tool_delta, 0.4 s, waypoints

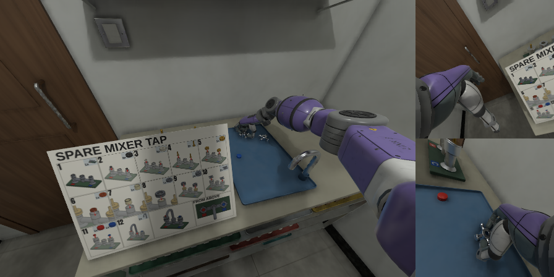R 195 476 573, 0 100 0, -80 1 61, 19, tips 17 23 107, 17 71 108, 6 44 74, -10 40 66. L -396 166 89, 0 100 0, 41 0 -91, 96, tips 15 12 123, 21 -106 124, 4 -106 125, -13 -107 122. Base. Head -24 41. Camera 485, 0 66 76, 100 0 0

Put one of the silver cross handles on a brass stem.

R500500503500499501495t500504500i500496500m500500499r500500499 L500500500500500500500 B500500500 E499500
